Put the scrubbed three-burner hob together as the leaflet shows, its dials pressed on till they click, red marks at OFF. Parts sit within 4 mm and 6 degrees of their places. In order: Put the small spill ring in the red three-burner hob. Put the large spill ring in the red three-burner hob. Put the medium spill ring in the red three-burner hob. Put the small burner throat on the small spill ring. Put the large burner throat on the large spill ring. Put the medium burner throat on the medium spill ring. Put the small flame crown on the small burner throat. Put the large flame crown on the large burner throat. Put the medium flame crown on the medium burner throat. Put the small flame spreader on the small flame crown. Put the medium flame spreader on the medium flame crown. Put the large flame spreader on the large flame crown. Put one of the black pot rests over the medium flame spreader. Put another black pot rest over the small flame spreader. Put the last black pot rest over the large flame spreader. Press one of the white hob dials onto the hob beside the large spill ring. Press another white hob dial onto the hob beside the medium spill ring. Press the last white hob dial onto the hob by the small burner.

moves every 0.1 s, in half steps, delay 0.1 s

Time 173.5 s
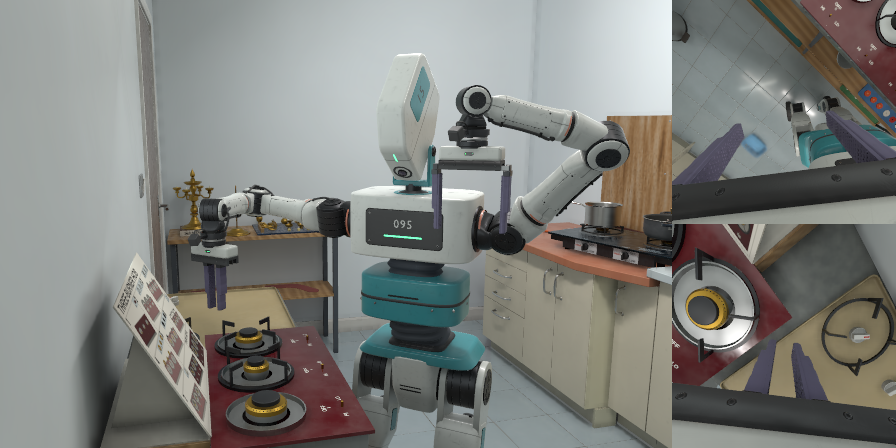C510 R414627639500600499415501552025e440562712 L571559559500600500410500544128e642515564

R436526577
R436528577e523496523
R435528579e520502520
R436528577
R444524570
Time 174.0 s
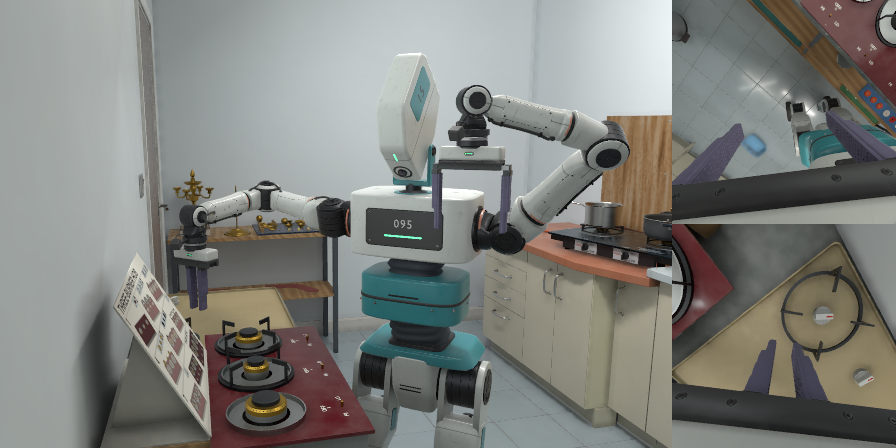C510 R399634658501600500414501552025e445561717 L571558559500600500410500544128e642514564

R455520556
R470512535
R487506513
hold
R500500500
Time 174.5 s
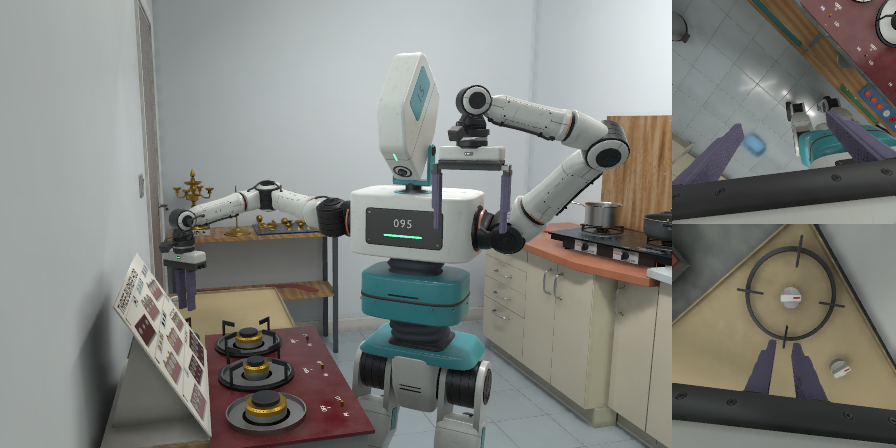C510 R388639671500600500414501552025e446560718 L571559559500600500410500544128e642514564

hold
R500510500
R498528499
R498544499
R500550500
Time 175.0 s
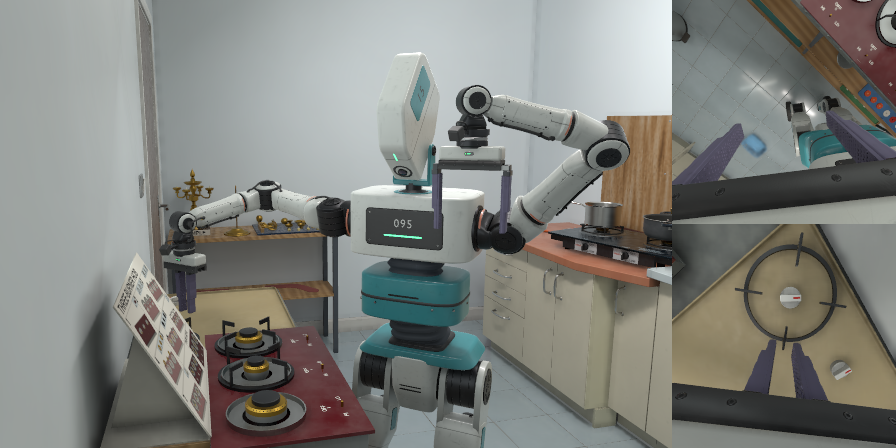C510 R388643671500600500414500552025e445560717 L571559559500600500410501544128e642514564

R500546500
R500536500e495510496
R500522500
R500510500
hold
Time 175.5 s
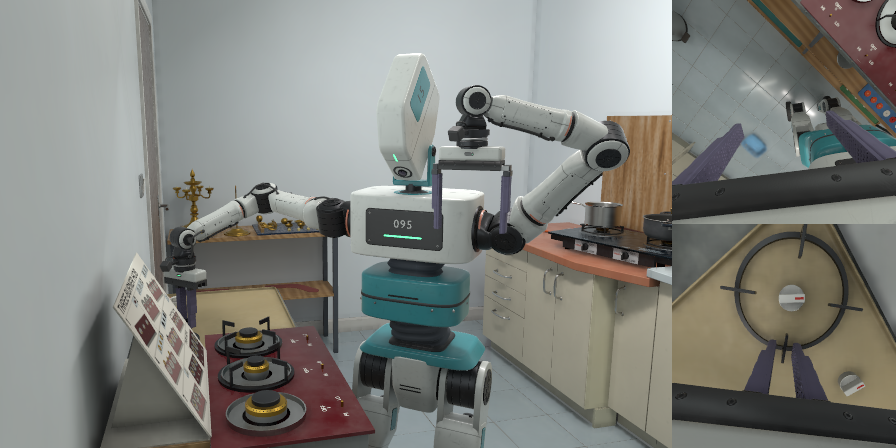C510 R388652671500600500414500552025e444562716 L571559559500600500410501544128e642515564

hold
R500500500500502500475
hold
R500500500500500500500
hold
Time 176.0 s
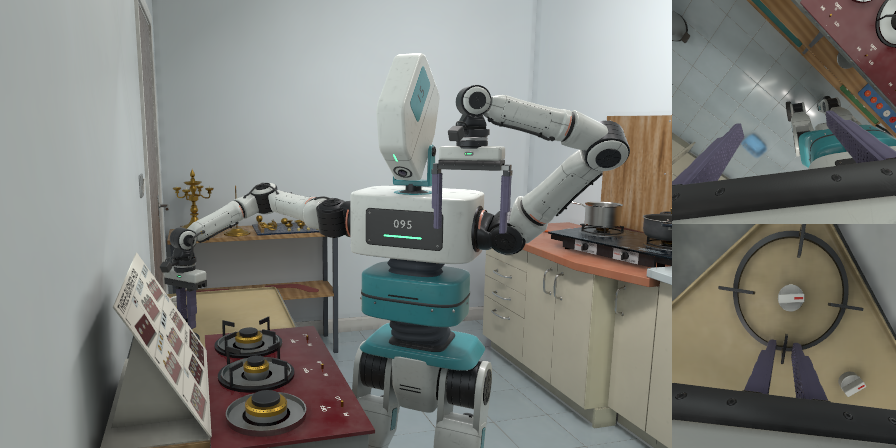C510 R388653671500600500415500552025e444562716 L571559559500600500410501544128e642515564

hold
hold
R500488500
R500468500
R498452499
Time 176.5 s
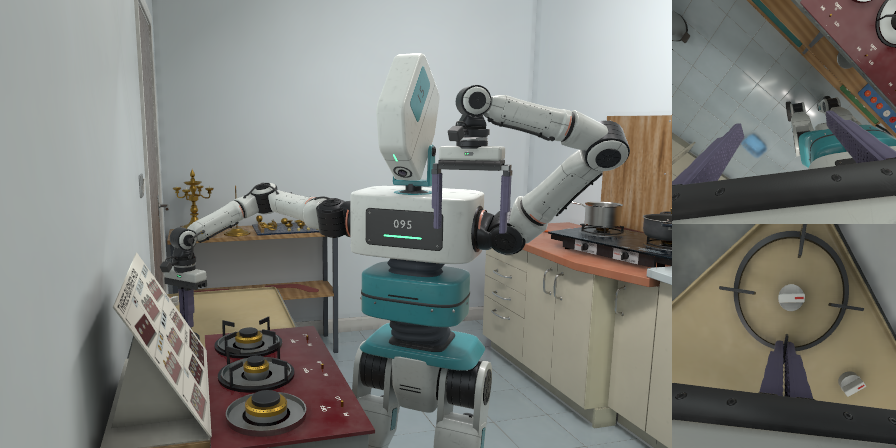C510 R388652671500600500415500552004e444562716 L571559559501600500410501544128e642515564

R501448498
R500458500
R500480500
hold
hold
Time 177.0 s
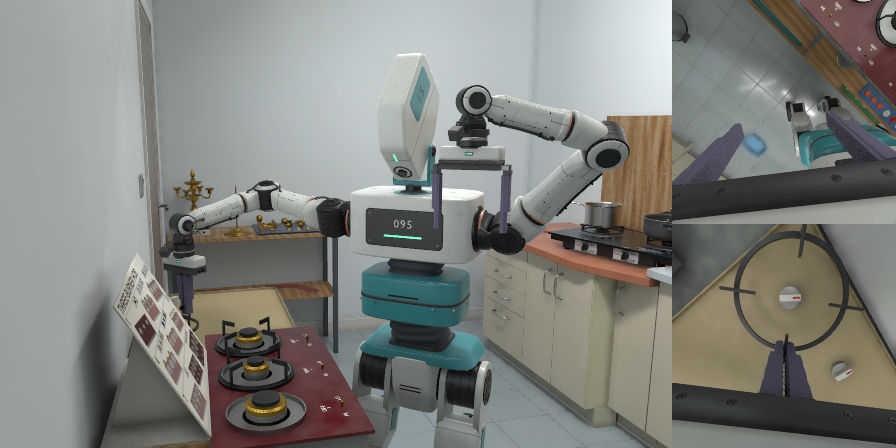C510 R388642671500600501415500552004e445560717 L571559559501600500410501544128e642515564

hold
R516482489499496502500
R533464477499490502500
R551446466497484500500e518502516
R563436457497482500500
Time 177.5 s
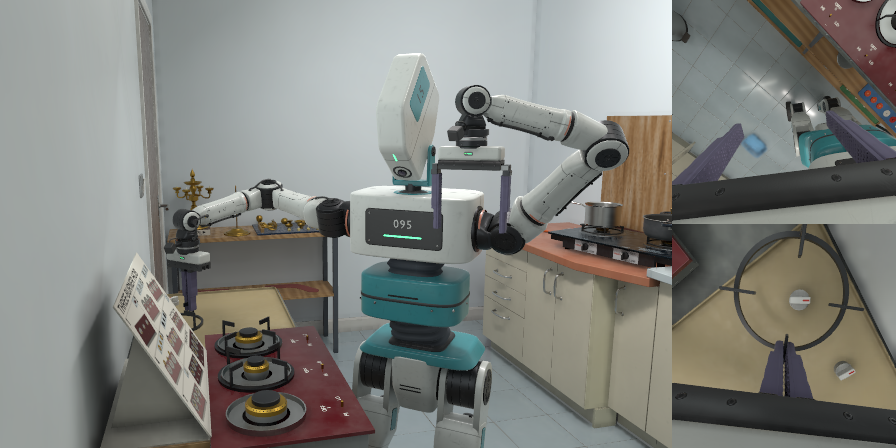C510 R393637668500600501412499548004e447559718 L571558559501600500410501544128e641515564

R569436452497480500500
R573442450498480499500
R577452446500478497500
R579462442500476497500e486510489
R580472438498474499500
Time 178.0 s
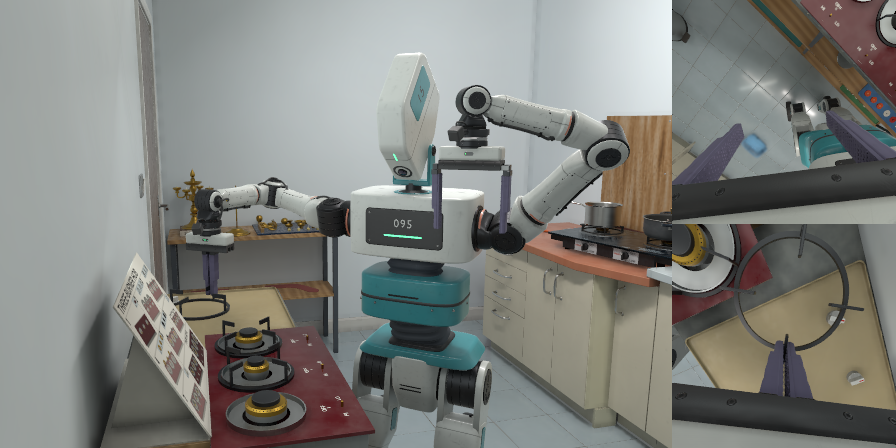C510 R415621653499600501404499527004e448559720 L571559559501600500410501544128e642514564

R581482434498474499500
R577492428498472499500
R572496422498470499500
R563498415498470499500
R552500409498470499500
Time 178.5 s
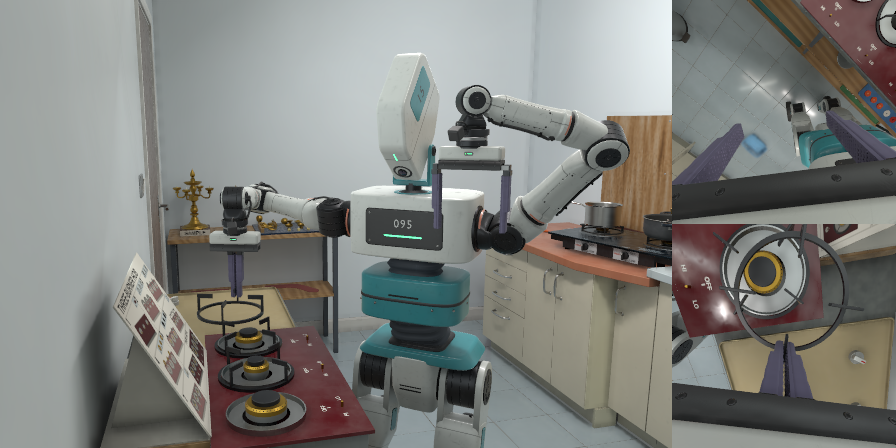C510 R433618635499600501400499503004e439561711 L571558559501600500410501544128e642514564

R541500403498470499500
R531498397497470498500
R525498395497470498500
R519498396497472500500
R515498395497472500500e482518385
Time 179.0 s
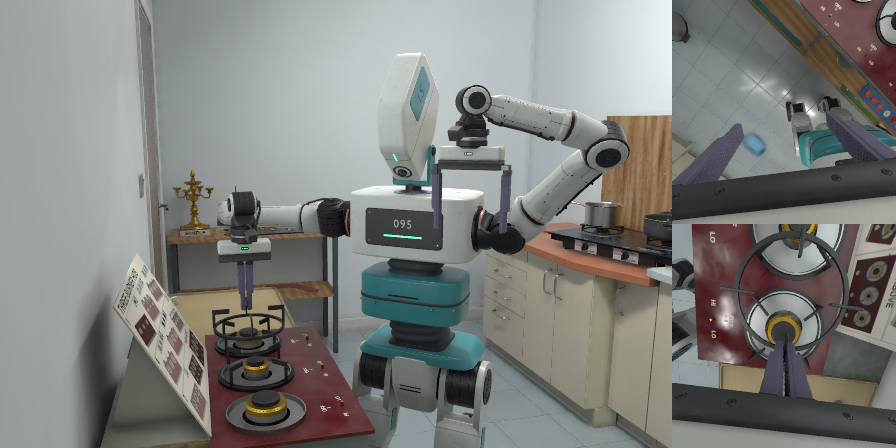C510 R443619608500600501403500475004e423570680 L571559559501600500410501544128e642514564

R515498395497470500500
R512498396497470500500
R509500396497472500500e506492406
R507498395496472499500e512474411
R507496395496472499500e518474413
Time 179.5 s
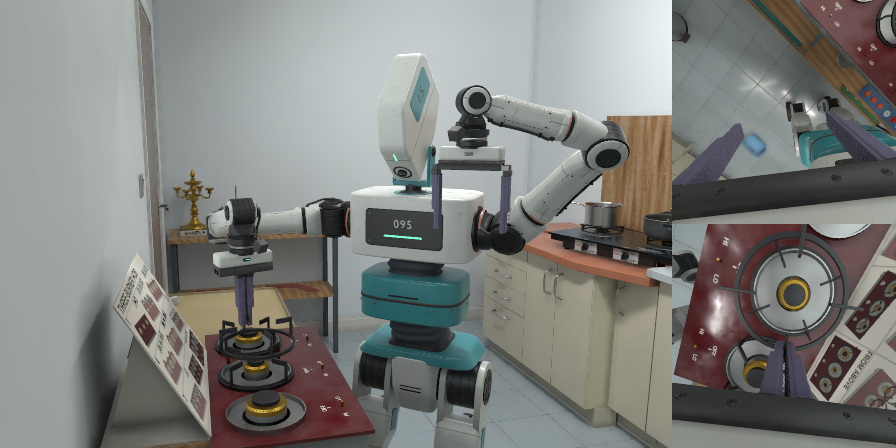C510 R446619576500600502415501447004e422571644 L571559559501600500410501544128e641515564

R507498395496470499500e526484414
R505500395496470502500e531488413
R506500394496472502500e540492415
R506502394496472499500
R505508395496472499500
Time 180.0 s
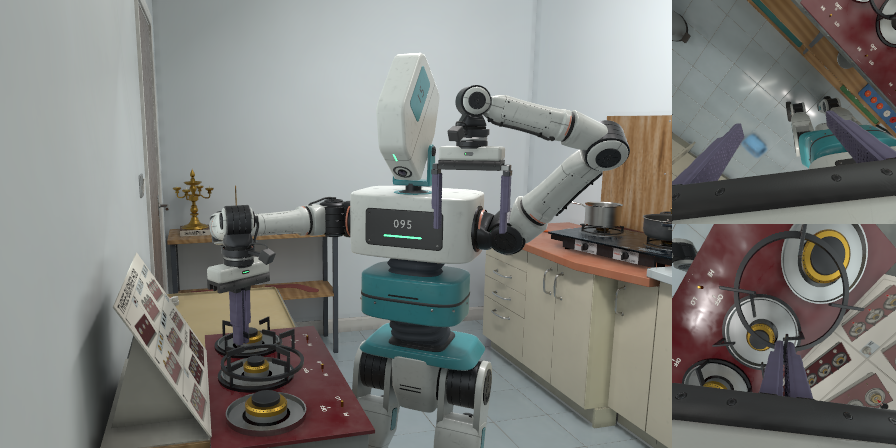C510 R448619547500600501433501426004e433568618 L571559559501600500410501544128e642514564

R504512400497474500500
R503514414496478502500
R500512437494482501500
R498508466496490499500
hold
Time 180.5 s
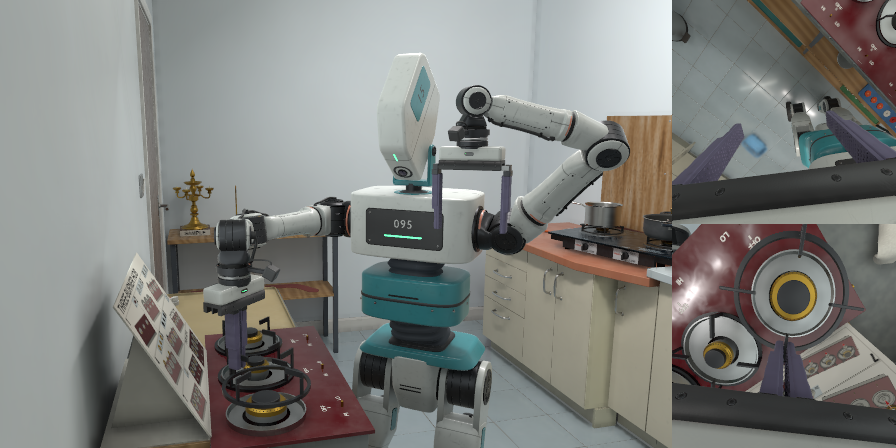C510 R450623528500600501448500415004e447567602 L571559559501600500410501544128e642514564

hold
hold
R498522499
R498546499
R497554500
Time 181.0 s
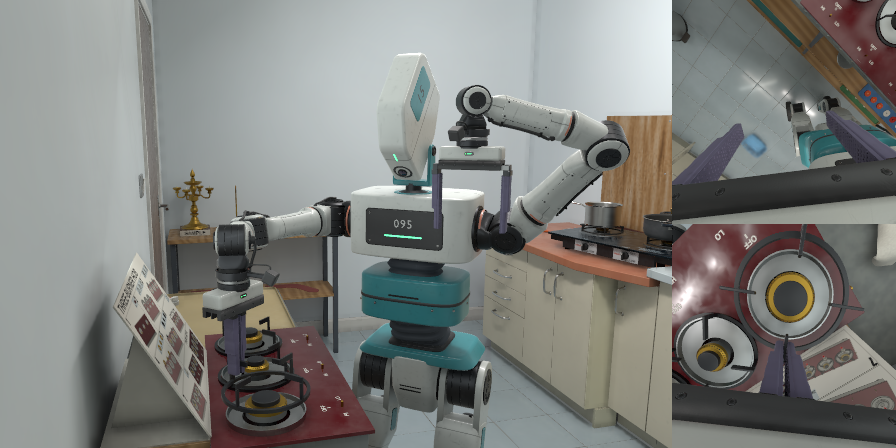C510 R449626528499600500448500415004e447568602 L571559559500600500410501544128e642514564

R497548500
R499536502
R500522500
R501508498
hold
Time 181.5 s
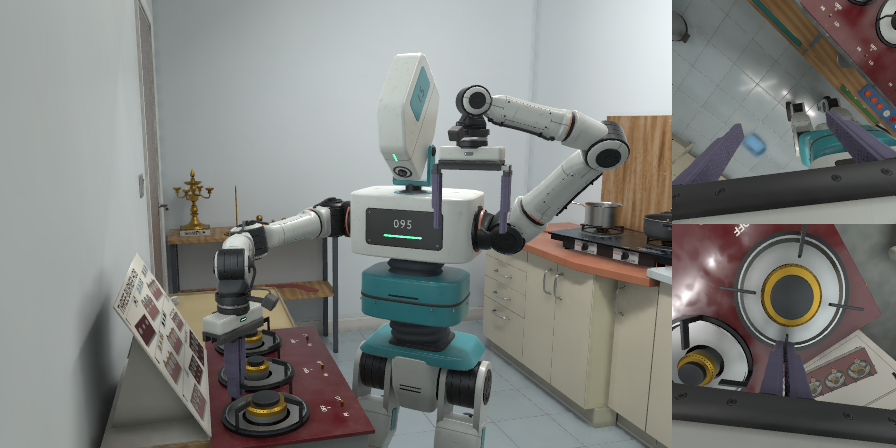C510 R449637528500600500448500415004e446573603 L571559559500600500410501544128e642514564

hold
hold
R500502500500500500518
hold
hold
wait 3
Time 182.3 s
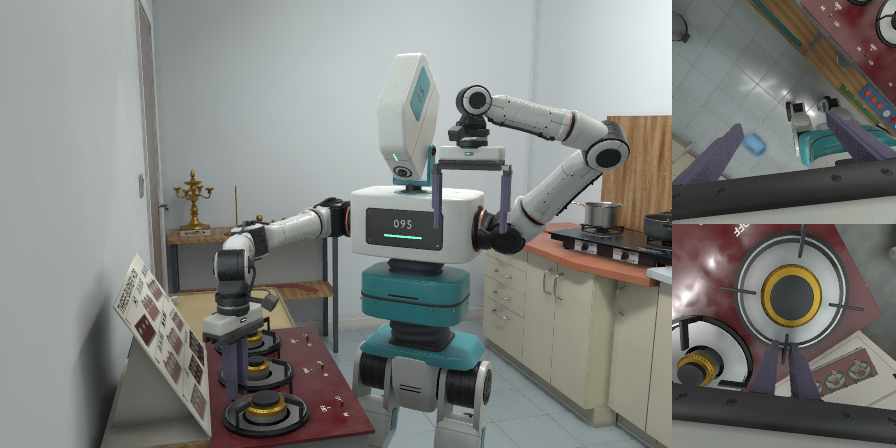C510 R449637528500600500448500415022e446574603 L571559559500600500410501544128e642514564

R500494500
R500472500
R499446502500500500510
R498438509
R496442522
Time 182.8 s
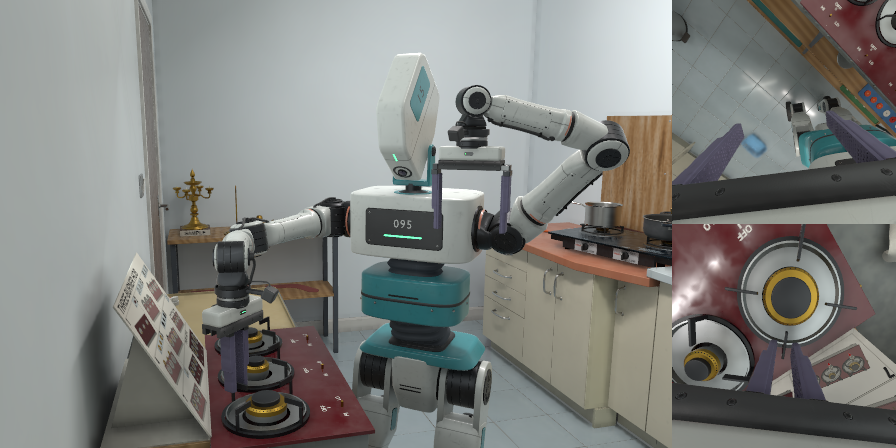C510 R449631528500600500448500415022e446571603 L571559559500600500410501544128e642514564

R490458553501498498500
R481474584501496498500
R477490603
R476500610501496498500
R476504610
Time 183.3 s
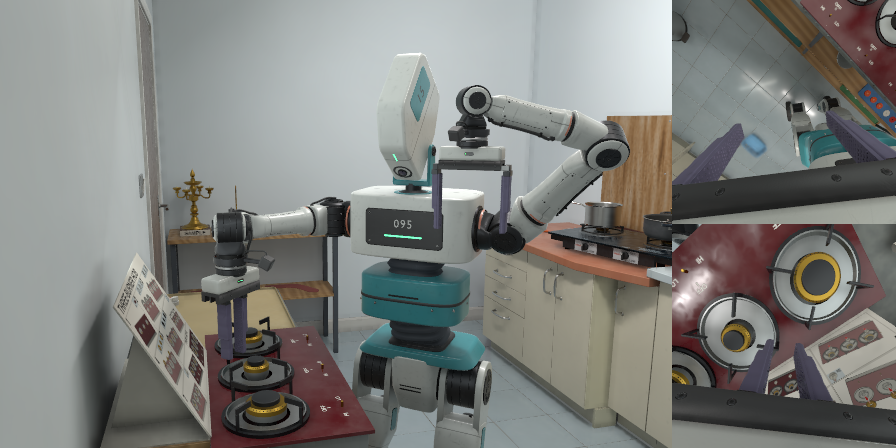C510 R445621544500600499449499414032e433568617 L571559559500600500410500544128e642515564

R478506611503496500500
R476506610503496500500
R473504611
R473506611501496498500
R472506609
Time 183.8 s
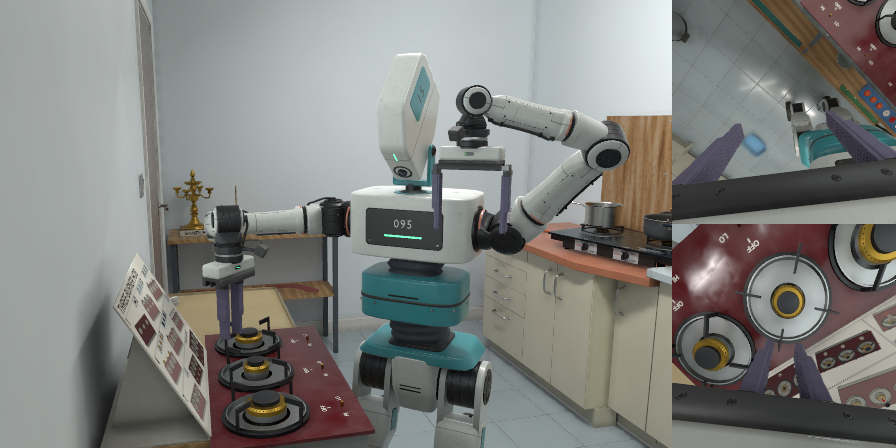C510 R438622574499600499452499412032e422571646 L571559559500600500410500544128e642515564

R470506608504496498500
R466506607504496498500
R460506605501496498500
R452506602
R443508595503496500500
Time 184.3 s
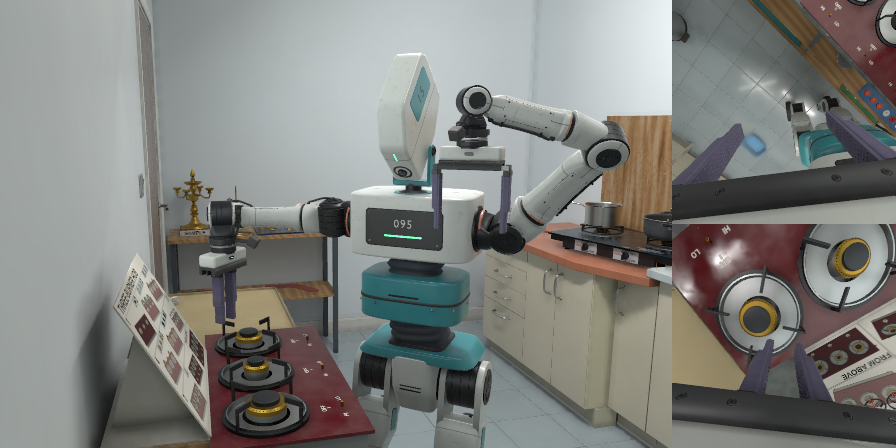C510 R429623604500600499455499411032e422569678 L571559559500600500410500544128e642515564

R435512589503496500500
R428518584
R425524578502498501500
R423530572502496501500e524494544
R422536569500496500500e520500533
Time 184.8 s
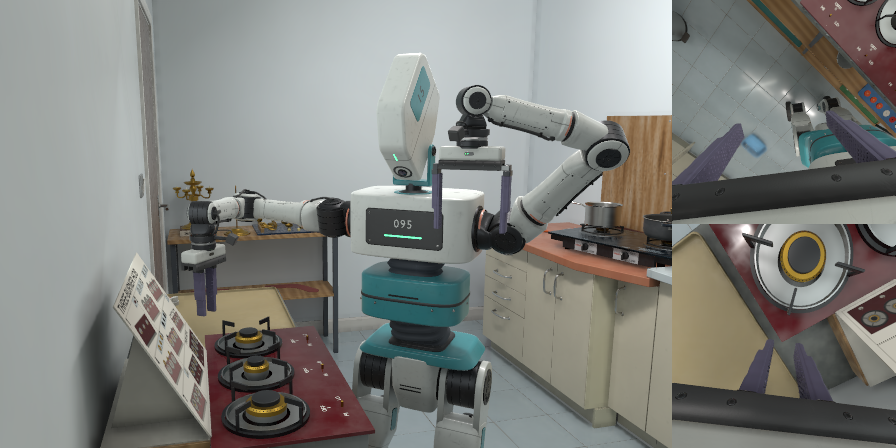C510 R409628630500600500458500409032e432565702 L571558559500600500410500544128e642514564

R421542568500496500500
R421544568
R420546565500498503500
R423544562500496503500
R434536553
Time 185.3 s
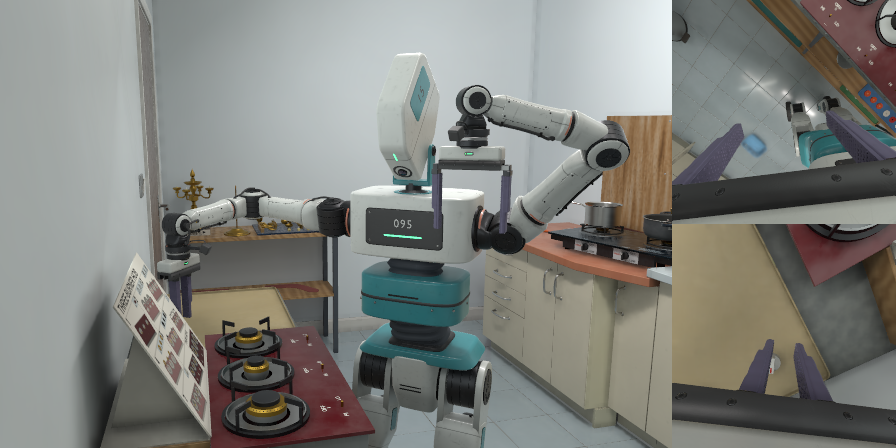C510 R387640648501600499461500408032e435565706 L571559559500600500410500544128e642514564

R451528538
R473516519
hold
hold
hold
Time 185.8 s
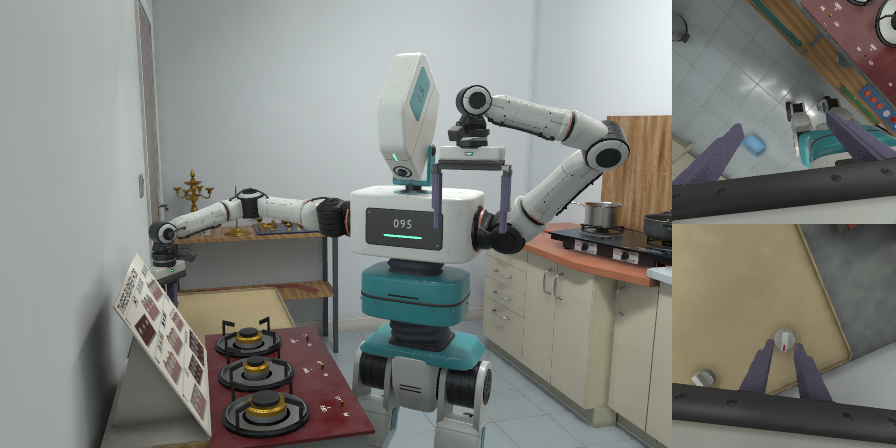C510 R378645655501600500462500407032e434565704 L571559559500600500410500544128e642514564

hold
hold
R498522499500498500500
R498544499
R500546500
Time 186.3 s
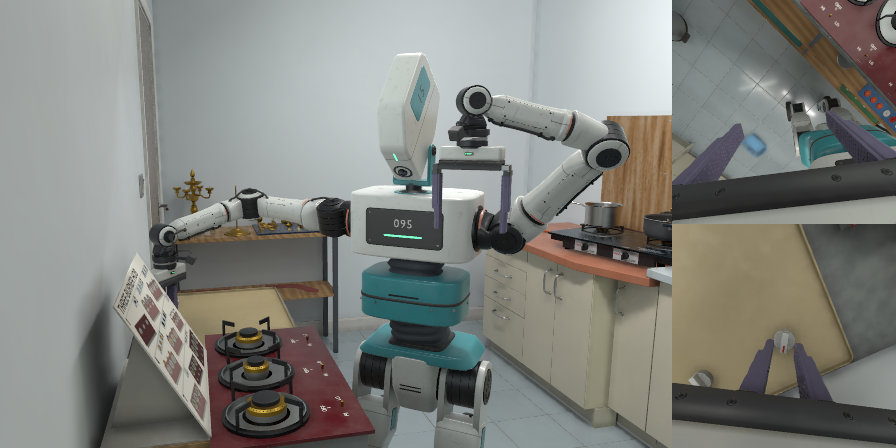C510 R378648655500600500463500407032e434565704 L571559559500600500410501544128e642514564

R501536498
R501520498
hold
hold
R500498500500500500468
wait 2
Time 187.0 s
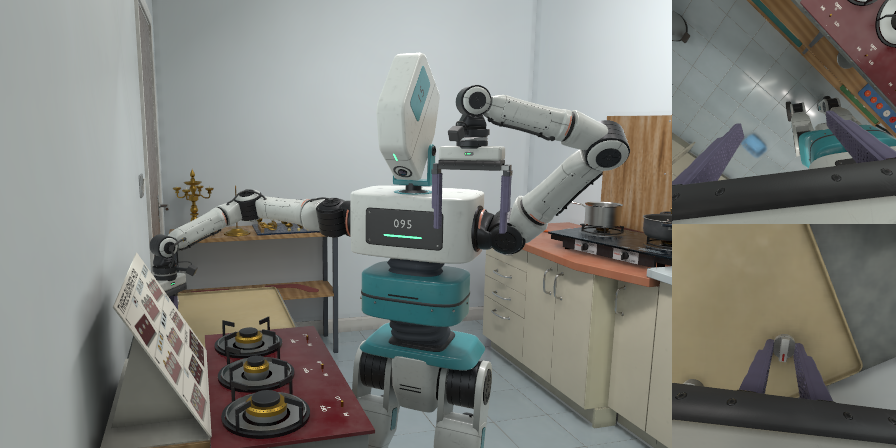C510 R378654655500600500463500407032e432565702 L571559559500600500410501544128e642514564

hold
hold
hold
R500498500
R500484500
R500468500
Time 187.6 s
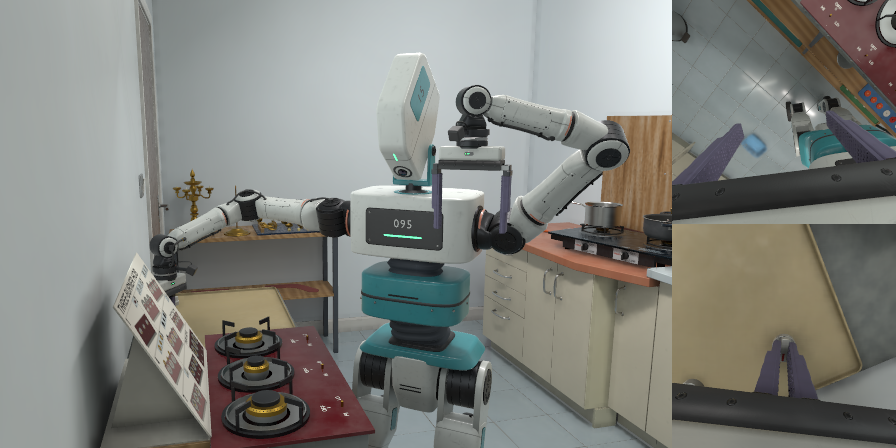C510 R378654655500600500463500407011e433565703 L571559559500600500410501544128e642514564

R500460500
R500462500e504506508
R502478501e504506505
hold
R500500500
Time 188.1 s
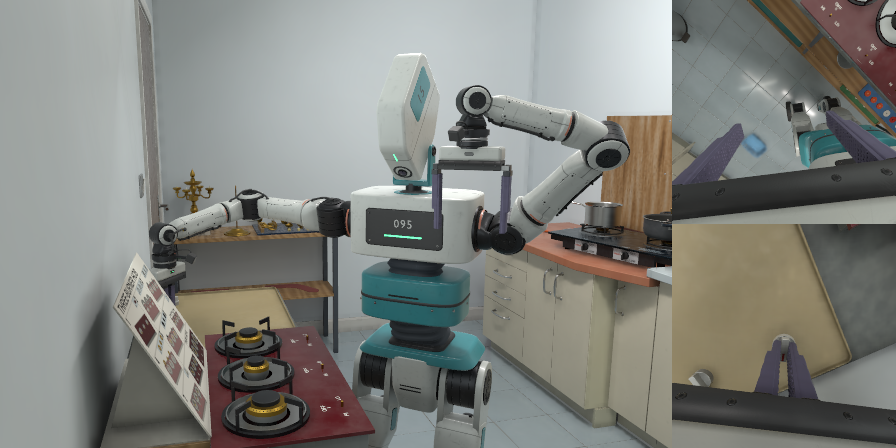C510 R378646655500600500463500407011e434566704 L571559559500600500410501544128e642515564

hold
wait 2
R516492482500496500500
R535482461500494500500
R554472443500492500500
R563466430500490500500
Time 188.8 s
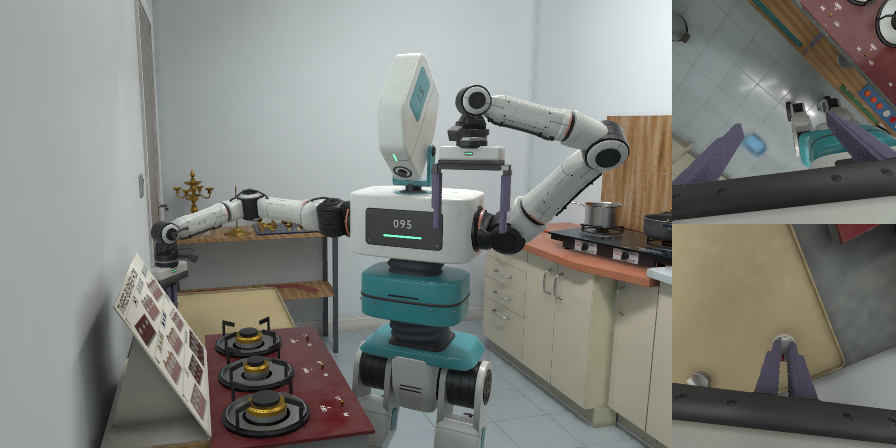C510 R382644651500600500465500406011e434565704 L571558559501600500410501544128e642514564

R568466424500490500500
R570466425500490497500
R570464425500490497500
R568464424498490499500
R568466424500490500500
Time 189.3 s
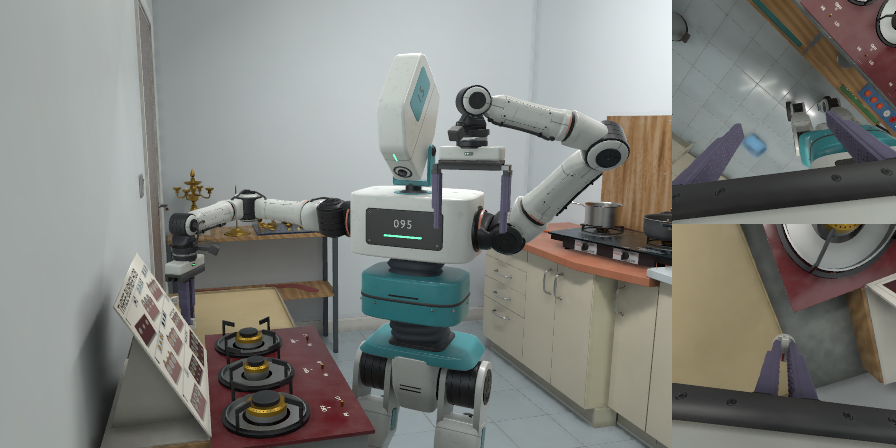C510 R402633629500600500475500403011e430567698 L571559559501600500410501544128e641514564

R570466425501490498500
R570466425500490497500
R570468422498490499500
R570472422500490500500
R571478423500488500500e478502417
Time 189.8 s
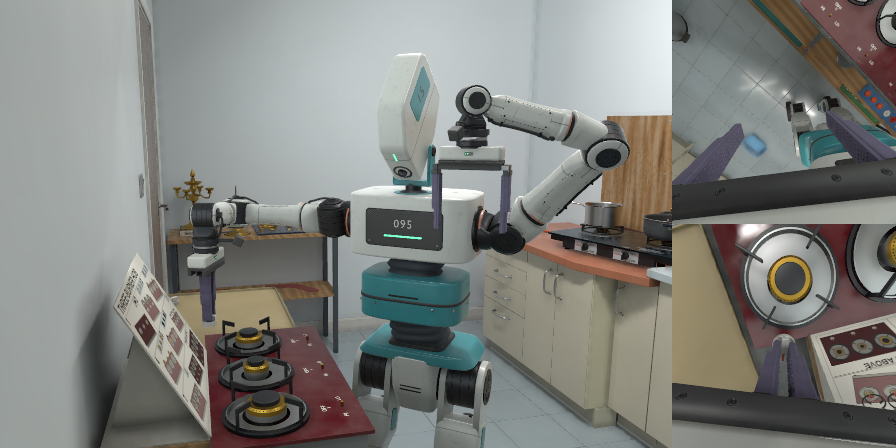C510 R420625610500600500483500401011e424569684 L571559559501600500410501544128e641514564

R572484422498488499500e484496412
R572488422498490499500
R572494422498490499500
R572496419498488499500
R572498419500488500500
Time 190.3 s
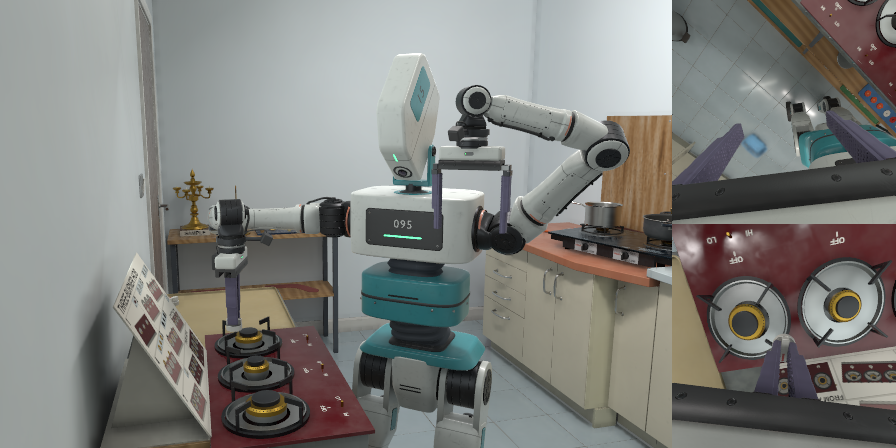C510 R439621589500600500494500400011e420570659 L571559559501600500410501544128e642514564

R574500420500490500500
R574500420498490499500
R574500420498488499500
R572500422498488499500e538490408
R571500421497490500500
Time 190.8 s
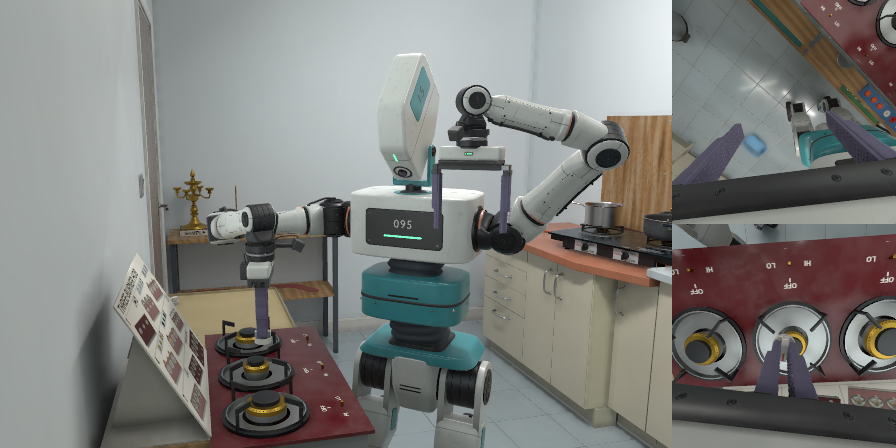C510 R460620566500600501504501400011e426570631 L571559559501600500410501544128e642514564

R572500419497490500500
R574504420497488500500
R572510422497488500500
R571514421498490499500
R571520421498490499500
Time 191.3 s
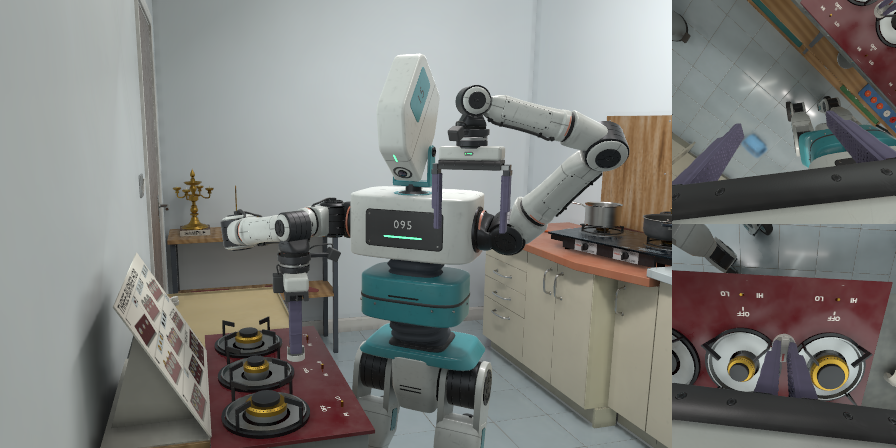C510 R480622545500600501515501401011e442568607 L571558559501600500410501544128e641515564

R568526424497490500500
R556528437497492500500
R541524453497494500500
R521514476497496500500
hold
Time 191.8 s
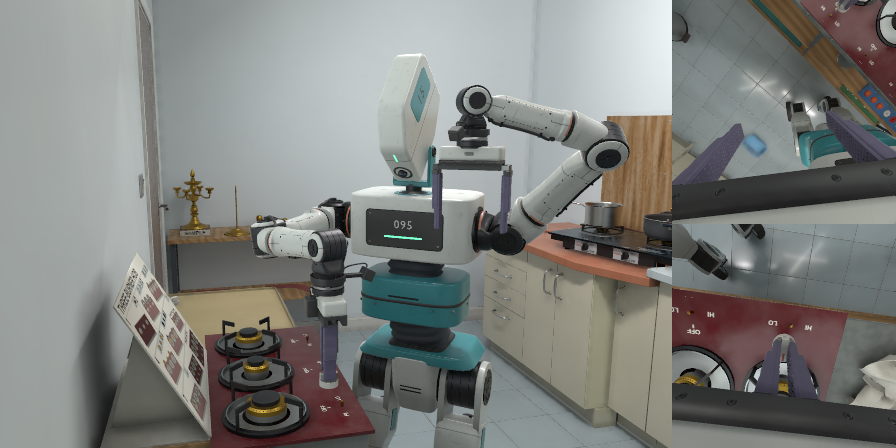C510 R496628527500600501523501403011e461569592 L571559559501600500410501544128e641515564

hold
hold
R516512505
R532526507
R528534506
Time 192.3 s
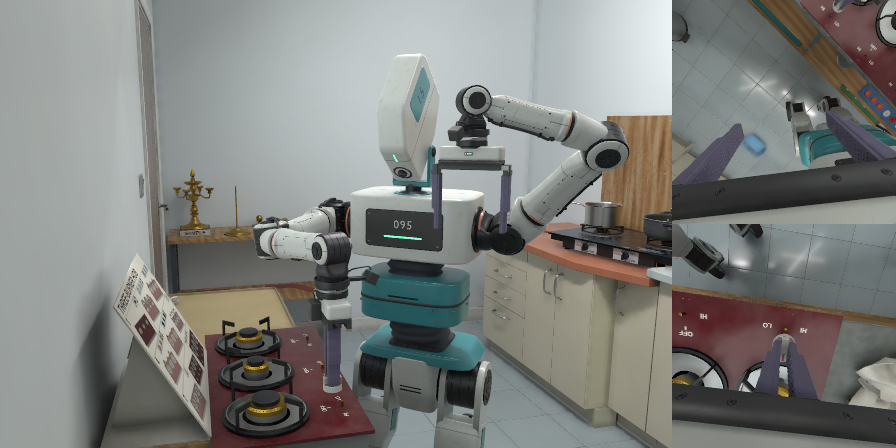C510 R499630526500600500523500403011e463571591 L571559559500600500410501544128e641515564

R513536503
R504532501
R500528500
R500524500
R500522500
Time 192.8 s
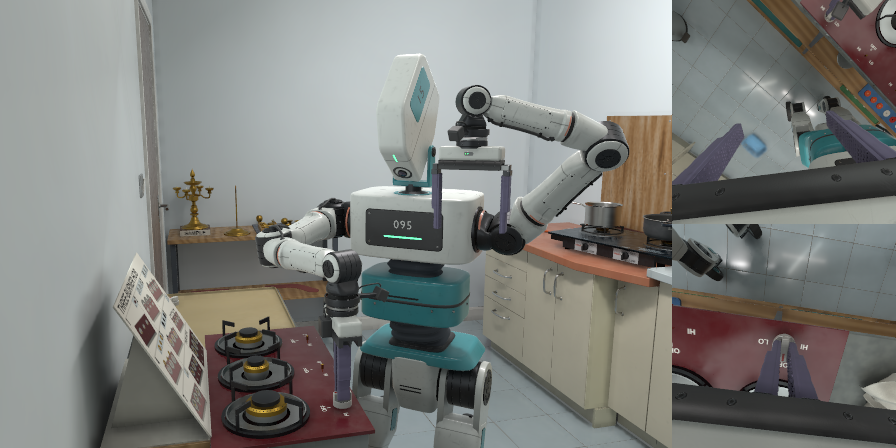C510 R502638527500600500523500403011e464575591 L571559559500600500410501544128e641515564

R500524500
hold
hold
R502510501
R502498501
R502496501
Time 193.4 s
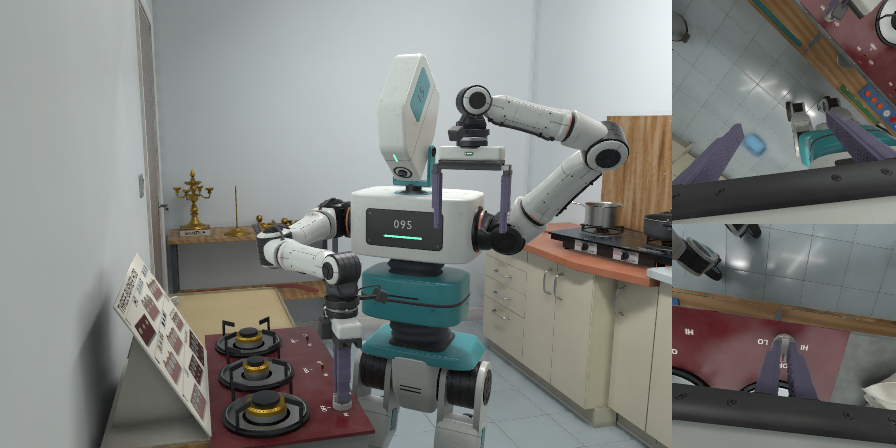C510 R502638527500600500523500403011e463575591 L571559559500600500410501544128e641515564

hold
hold
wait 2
R502496501501500498519
hold
R502496501500500500500
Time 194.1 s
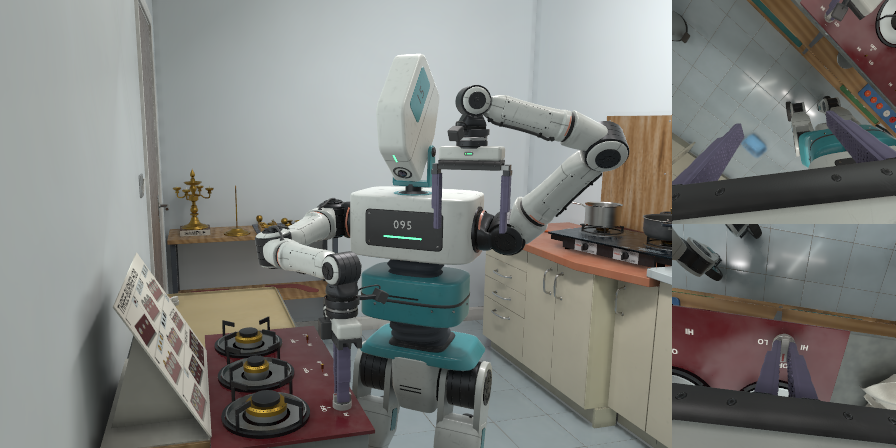C510 R502638527500600500523500403011e463575591 L571558559500600500410501544128e641515564

hold
hold
hold
R497490500
R497470500
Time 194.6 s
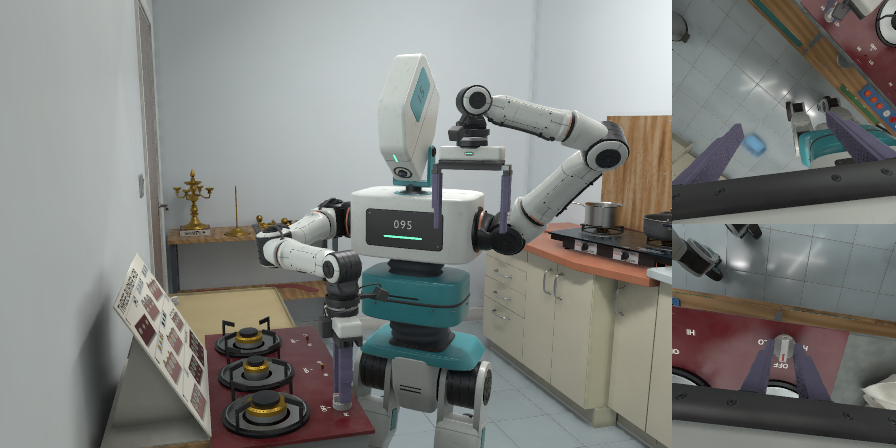C510 R502638527500600500523500403030e463574591 L571559559500600500410501544128e641515564

R493454510
R482454527500502500500
R468462549500504500500
R454474570500506500500
R445484581503506500500
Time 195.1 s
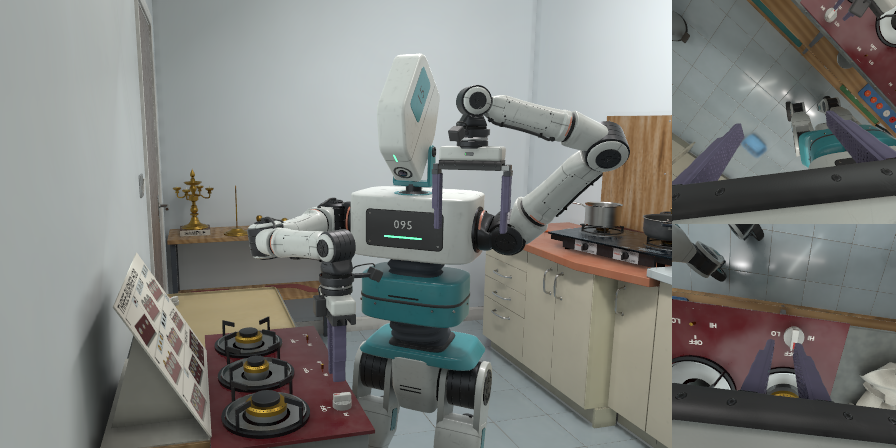C510 R497627535500600499521499402030e452570598 L571559559500600500410500544128e641515564

R444492586503506500500
R443496587503508500500
R443498587503508500500
R443498587503506500500
R444498586503506500500
